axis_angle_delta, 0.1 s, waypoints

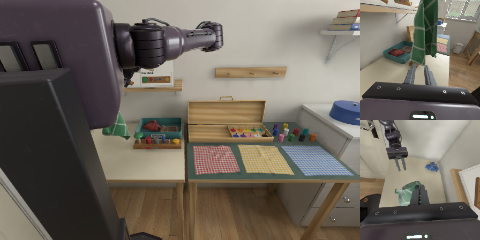R 451 -33 1215, 37 64 -68, 93 -20 32, 2. L 435 151 1044, 12 -94 -31, -99 -12 0, 22. Base. Camera -431 -201 1482, 86 -19 -48, -22 -97 -2

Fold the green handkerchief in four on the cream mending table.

right position: 0.0 0.0 0.0; rotation: -0.94 0.31 0.15 0.4; gripper: 0.0
left position: 0.0 -0.1 0.0
base: 0.0 0.0 0.0
